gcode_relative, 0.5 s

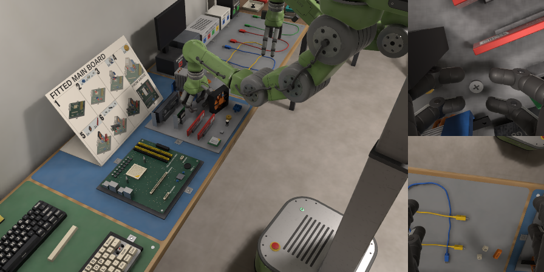R 479 -237 184, 0 0 -100, -34 94 0, 126, tips 18 -74 147, 18 74 147, -18 74 147, -18 -74 147. L 590 115 23, 0 0 -100, 21 98 0, 24, tips 18 20 131, 18 -19 130, -18 -19 130, -18 19 130. Base. Camera -146 958 930, 46 -56 -69, -78 -63 -2

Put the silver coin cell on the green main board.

T2 G91 G1 X-0.6 Y1.1 Z-16.4 A-0.2 B-0.3 C-0.5 S24.5
